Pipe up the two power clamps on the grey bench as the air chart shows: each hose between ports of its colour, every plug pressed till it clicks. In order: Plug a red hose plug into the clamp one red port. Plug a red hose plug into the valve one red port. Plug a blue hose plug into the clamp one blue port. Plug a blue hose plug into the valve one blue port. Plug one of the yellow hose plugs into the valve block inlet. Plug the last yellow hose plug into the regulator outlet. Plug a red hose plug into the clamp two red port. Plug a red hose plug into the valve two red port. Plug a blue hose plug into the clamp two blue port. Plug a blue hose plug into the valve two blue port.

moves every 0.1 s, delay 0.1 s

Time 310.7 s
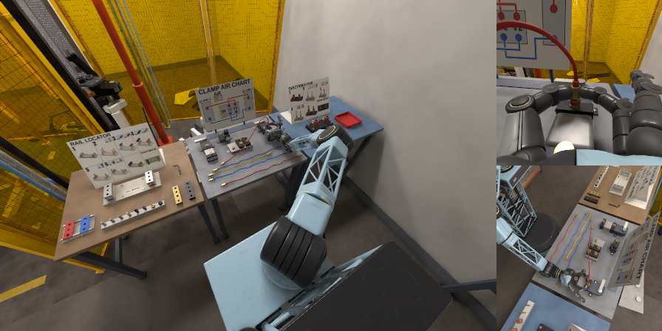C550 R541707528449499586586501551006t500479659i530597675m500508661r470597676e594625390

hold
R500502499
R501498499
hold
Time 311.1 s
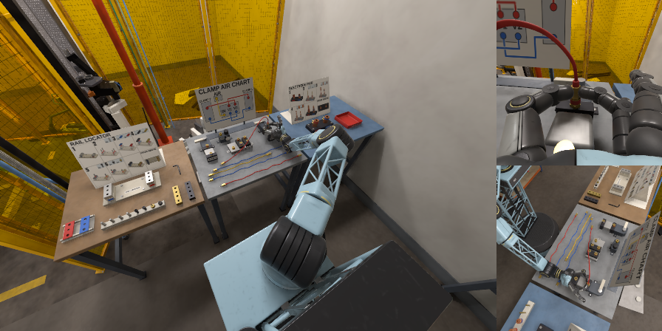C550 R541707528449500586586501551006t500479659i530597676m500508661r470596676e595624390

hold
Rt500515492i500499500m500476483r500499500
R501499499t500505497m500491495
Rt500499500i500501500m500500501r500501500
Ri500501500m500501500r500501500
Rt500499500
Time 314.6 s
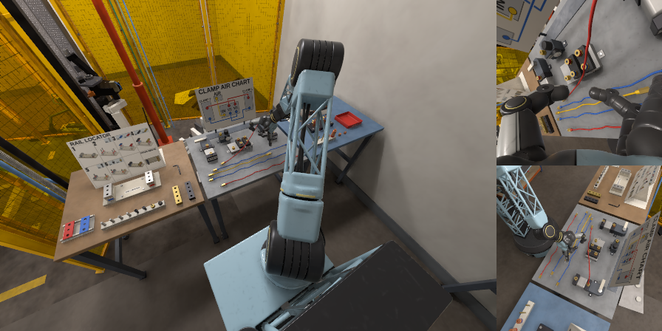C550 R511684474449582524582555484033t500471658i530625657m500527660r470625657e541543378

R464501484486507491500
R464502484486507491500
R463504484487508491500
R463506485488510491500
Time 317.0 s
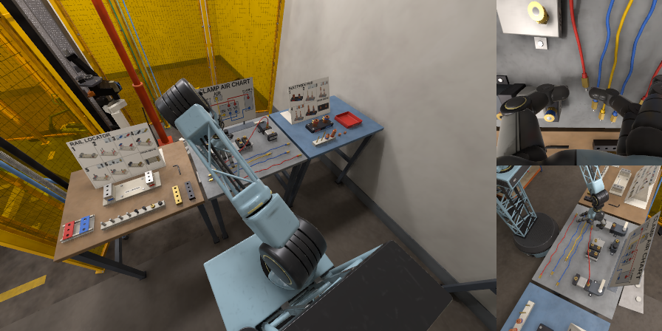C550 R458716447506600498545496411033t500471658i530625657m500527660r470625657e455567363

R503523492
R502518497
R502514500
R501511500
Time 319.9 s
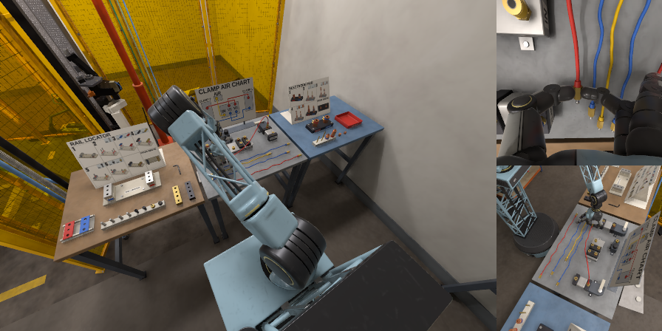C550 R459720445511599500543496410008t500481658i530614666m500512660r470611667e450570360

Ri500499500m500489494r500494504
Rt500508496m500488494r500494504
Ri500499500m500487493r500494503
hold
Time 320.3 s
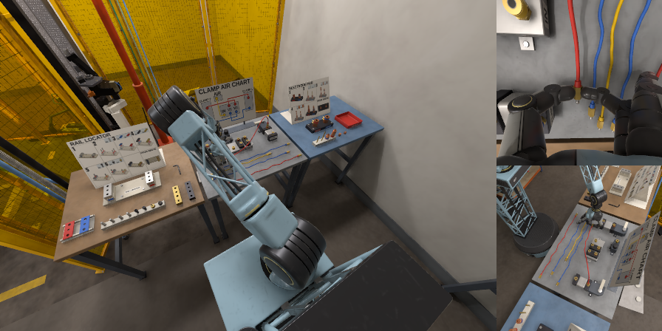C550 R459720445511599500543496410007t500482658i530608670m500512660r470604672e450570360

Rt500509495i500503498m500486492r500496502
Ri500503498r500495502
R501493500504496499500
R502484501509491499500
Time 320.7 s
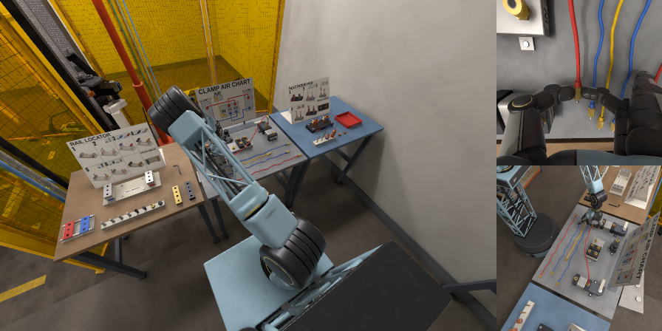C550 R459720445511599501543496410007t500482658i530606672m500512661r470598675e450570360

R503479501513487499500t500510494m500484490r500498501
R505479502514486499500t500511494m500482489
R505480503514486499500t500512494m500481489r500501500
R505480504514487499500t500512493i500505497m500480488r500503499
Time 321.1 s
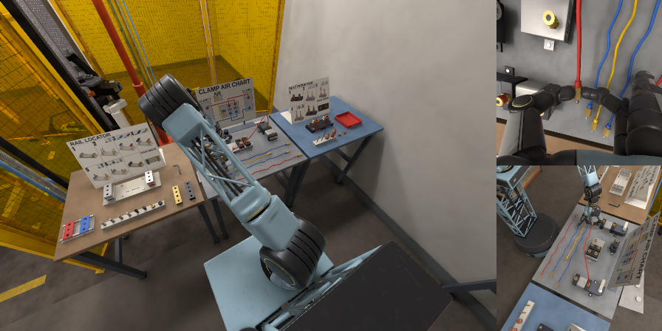C550 R461710446509597524562513423007t500482658i530605672m500512661r470596676e452557352

R507481506514487499500t500513493m500480487r500504498
R507482507513486499500i500505496m500479486r500504498
R508483508513486499500i500503497m500478486r500504498
R508484508514487500500t500514492i500501499m500478485
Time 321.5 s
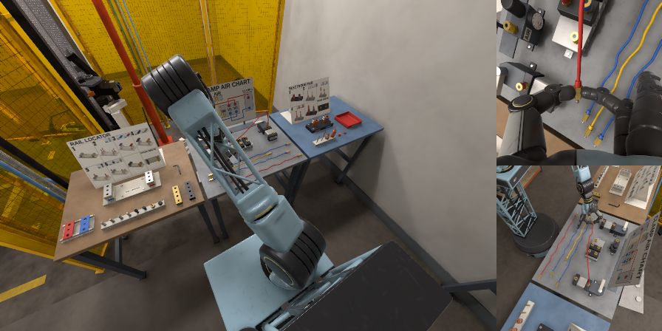C550 R463703449504591542575525438007t500482658i530609669m500512661r470600674e459548351

R508485509514486500500i500496502m500477485
R508485510513486500500i500494504m500476484
R509486511513486500500t500515491i500494503m500476483r500499500e543488520
R509487512514486500500i500495503m500475483r500499501
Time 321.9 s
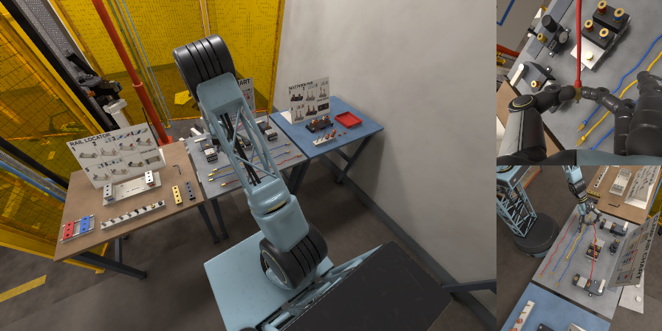C550 R467696455493579561587535464007t500482658i530605671m500512661r470601673e481539359

R508489512514486501500i500496502m500474482r500498501
R510491513513486501500t500516490i500496502m500474481
R511491514513485501500
R510493514513485501500t500517490i500497502m500473480r500498501
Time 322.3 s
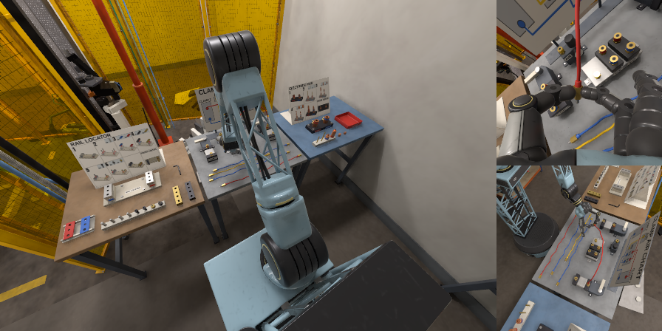C550 R470691460479566573591539491007t500482658i530600674m500512661r470599674e495539367

R510494515513485501500
R511495516514486501500t500518489i500497501m500471479r500497501
R512497516514486501500e522517521
R511499516513485501500t500518488i500498501m500470477r500498501
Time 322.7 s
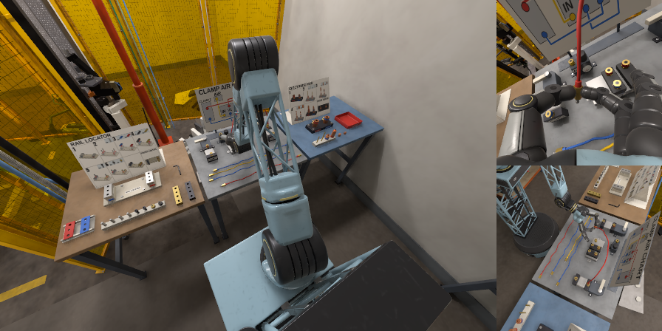C550 R474688467463550578590539518006t500482658i530597675m500512661r470596675e506544375

R511500517513485501500
R512501518514485501500i500498501r500499501
R511503518514485501500
R511504518514486501500
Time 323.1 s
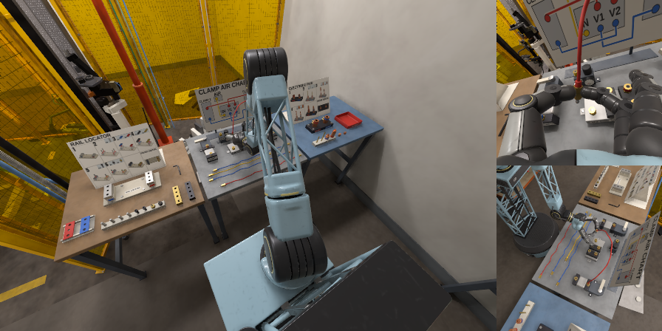C550 R477687474446534577583533544006t500482658i530595676m500512661r470596676e515553384

R511506518514486501500
R511508518514486501500e515536523
R510510518513485501500
R509512517514485501500
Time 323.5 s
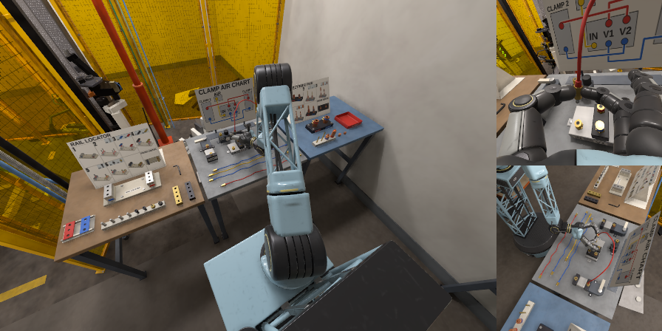C550 R480689481432521570573524564006t500482658i530595676m500512661r470595676e521564391

R509514517514486501500
R509516517514486501500
R507517516514486501500
R506519514514487502500
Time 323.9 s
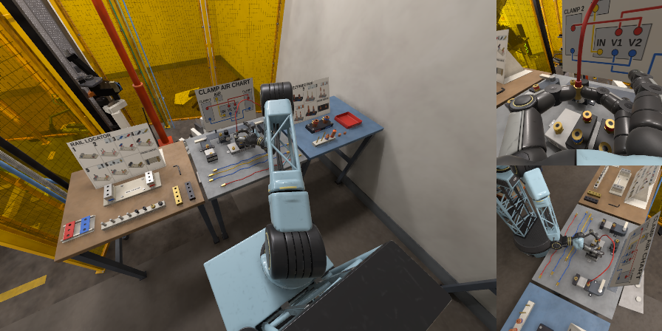C550 R484695489416505555555507583006t500482658i530595676m500512661r470595676e528587401

R504514510510491502500
R502507504504496501500
Rt500516490i500499500m500473479r500498501
Rt500513493i500496502m500477484r500495502
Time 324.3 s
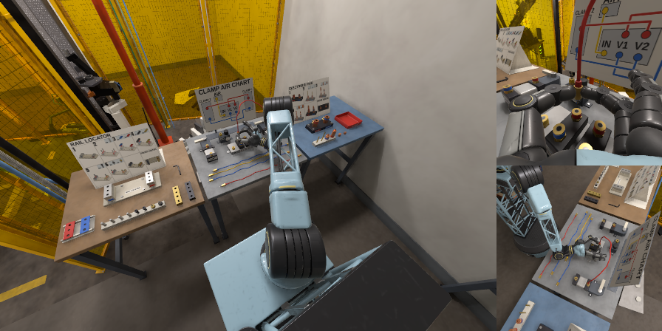C550 R485699491412499547547501588006t500482658i530595676m500512661r470595676e531598404

Rt500509495i500494502m500482488r500495502
Rt500508496i500497501m500484490r500497501
Ri500501500r500501499
R500503500i500504499r500502499
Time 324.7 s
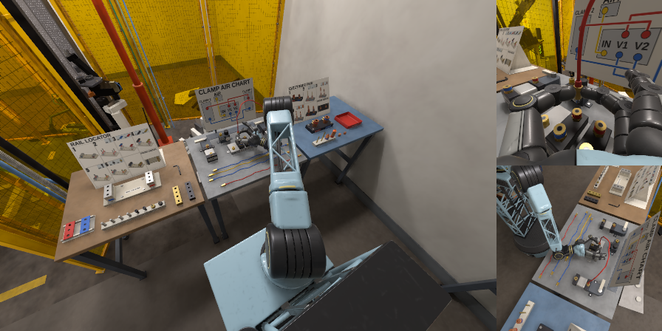C550 R485699491412499548548501588006t500482658i530591678m500512661r470591678e531598404

R499508501500500499500
R499511501
R499510501i500501499m500484489r500502499
R500509500
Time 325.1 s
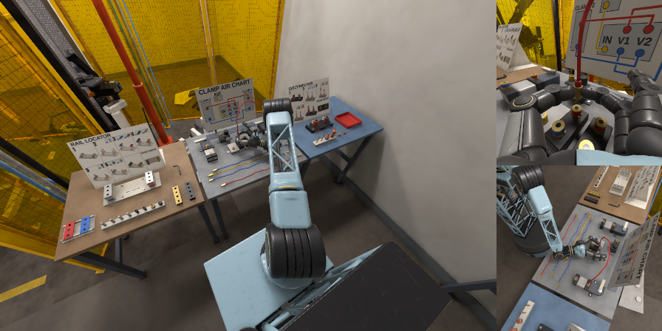C550 R484703491412500548548500588006t500482658i530594677m500512661r470593677e531601405

R500508500
R499507500
R499506500
R499506500t500509495m500483489
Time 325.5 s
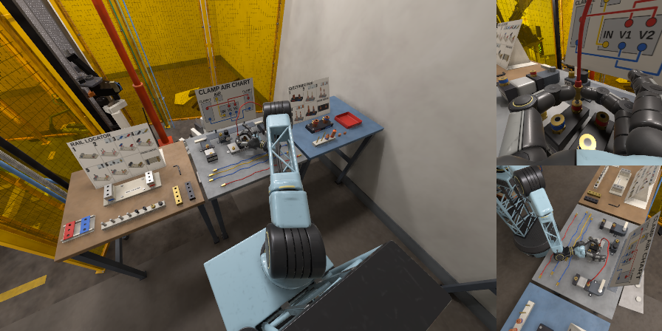C550 R484706491412499548548500588007t500482658i530594676m500512661r470594676e531604405

R499508500t500511494m500480487
R500509500t500513492m500478484
R500509500t500515492m500475482
R499511500t500517490m500473479
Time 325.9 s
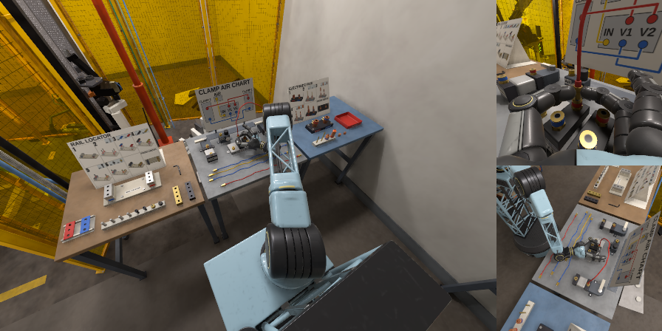C550 R484707492412499548548500588006t500482658i530594676m500512661r470594676e531606406

R499512500t500518489m500471477
hold
Rt500519488m500471479
hold
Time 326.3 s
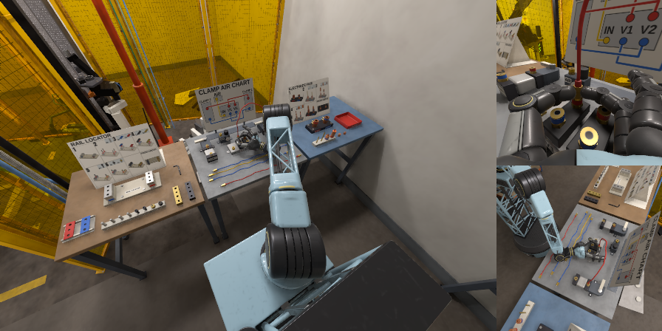C550 R484708492412499548548500588006t500482658i530594676m500512661r470594676e531607406

hold
R499507501
R500503501
R500499500
R500498500
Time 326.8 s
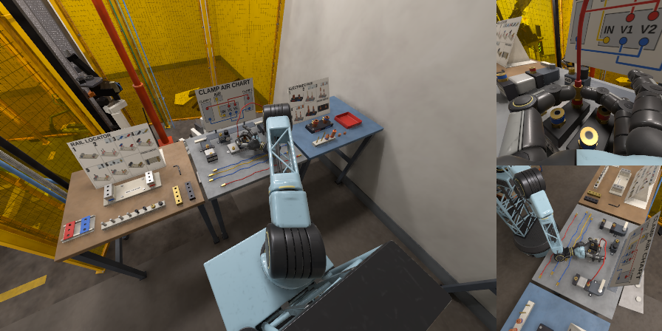C550 R484708491412500548548500588006t500482658i530594676m500512661r470594676e531606405

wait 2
Rt500510494m500484490
R500499501t500499500m500499500
Rm500501500
Rt500499500
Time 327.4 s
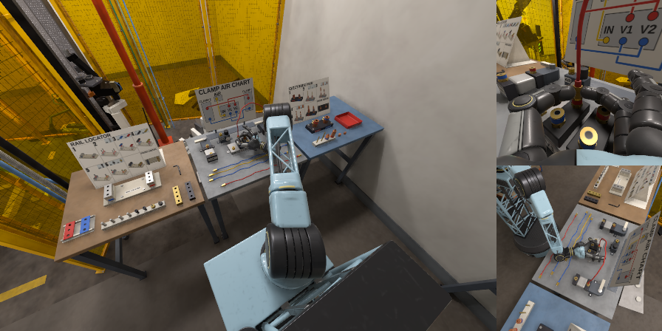C550 R485708491412500548548500588007t500481659i530594676m500511661r470594676e531606405

R499500500m500502500
Rt500499500
R499500500t500495500i500502499m500506500r500502499
R501500499t500491500i500515492m500510499r500515492
R509498495t500488499i500520489m500511499r500520489
R520496490500500499500t500492500i500520488m500509499r500517490
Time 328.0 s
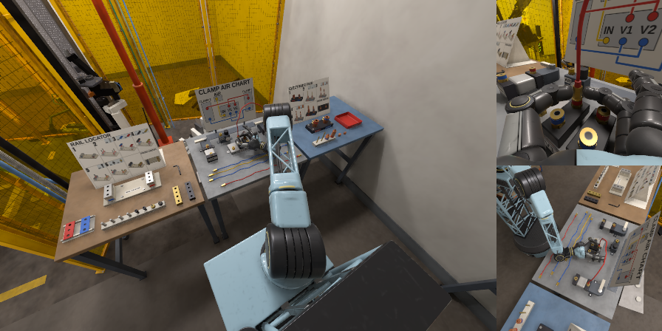C550 R485708491412500548548500588022t500475658i530602672m500520661r470602672e532605405

R526494488498498493500t500497500i500516489r500514490e501481497
R528494490497496486500t500501500i500511492r500512491
R528492492496495483500
R531493493495495482500i500503497r500505496
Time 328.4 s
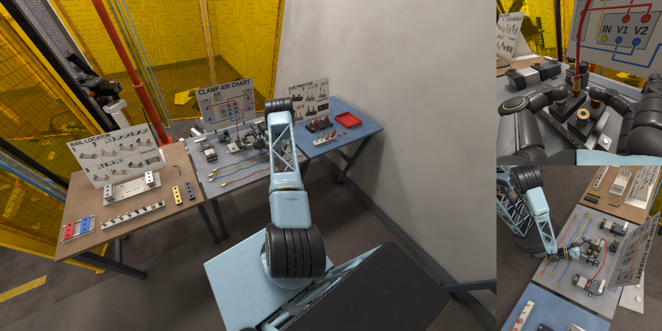C550 R494706487411509546546498589033t500470658i530622660m500526660r470620661e532598404

R534493494495495482500
R535493495495494482500i500503497
R537492497496494481500i500504496
R539493498496494481500
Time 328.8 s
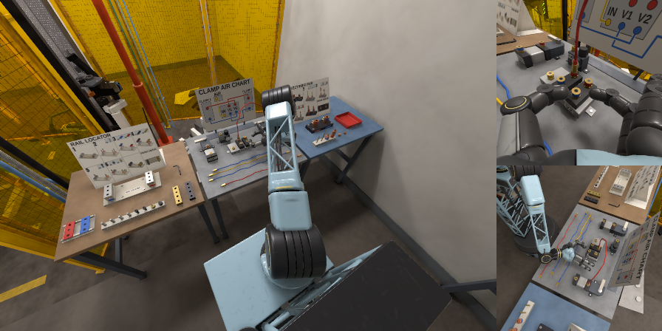C550 R511704484415538536537493593032t500471658i530622660m500527660r470625657e529584400

R541494499495494481500
R542494501495494482500
R544495503496493482500
R545496504496493482500
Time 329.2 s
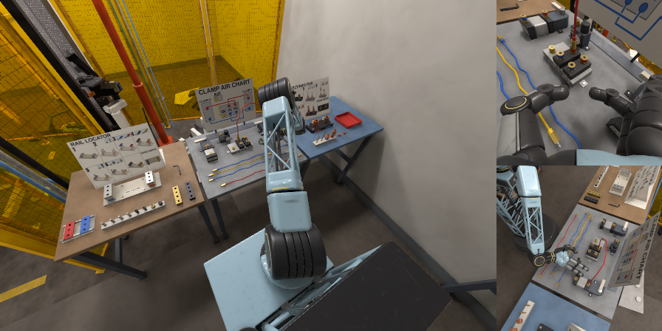C550 R526702483424558528528490596032t500471658i530622660m500527660r470625657e527580399

R545497505496493481500
R545499506496493481500
R544501507497493482500
R542503508498492482500
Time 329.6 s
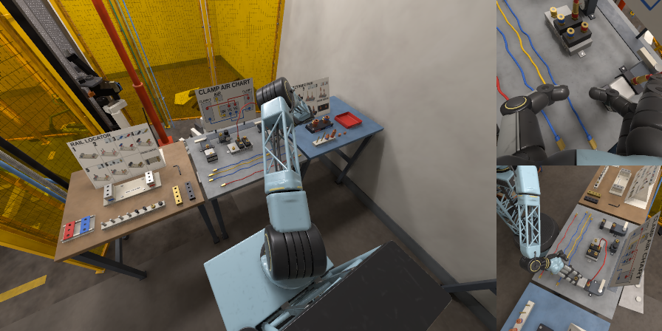C550 R549701485441579515513491599032t500471658i530622660m500527660r470625657e527583400

R539506509498492482500
R535508509498492482500
R530511509498492482500
R525513508499492482500
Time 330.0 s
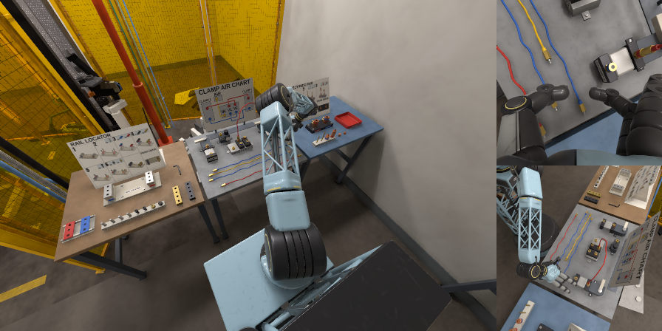C550 R565704488462592507499492600032t500471658i530622660m500527660r470625657e526590402

R520516507500492481500
R516518506500491481500
R510521504500491482500
R506521504501492483500
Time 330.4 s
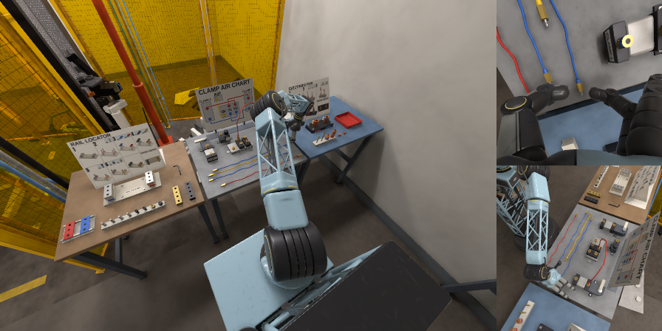C550 R575711491486599502485495599032t500471658i530622660m500527660r470625657e518599403

R502513502501495488500
hold
R500501500
hold
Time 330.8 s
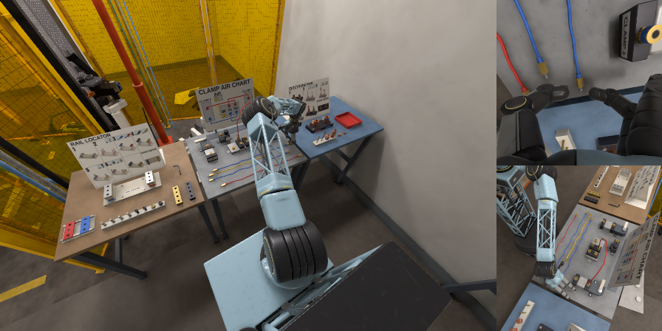C550 R576715491499600503479497598032t500471658i530622660m500527660r470625657e513601403

hold
hold
hold
R499500500
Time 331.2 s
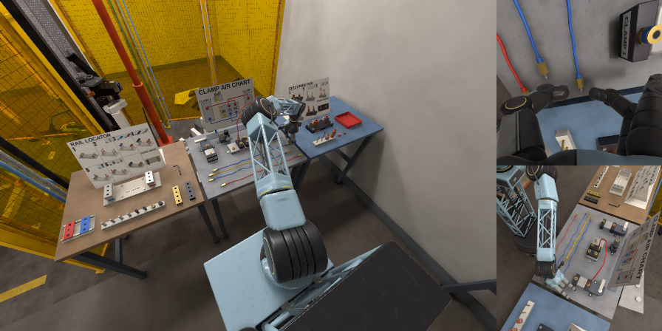C550 R576716491499600503479497598032t500471658i530622660m500527660r470625657e512602403

hold
hold
hold
R502515501500497500500
R503529503500495500500
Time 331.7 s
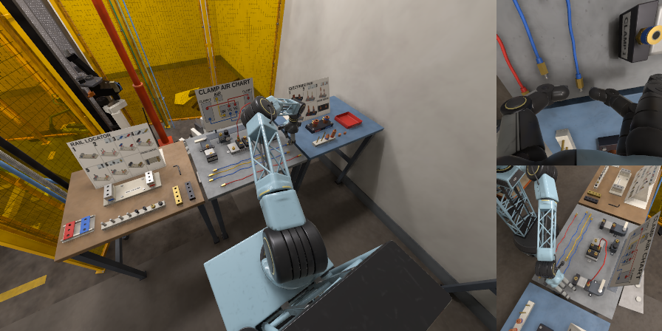C550 R576716492499600503478497598032t500471658i530622660m500527660r470625657e513603404

R503529503500496500500
R501519501
R499512499
R499510500
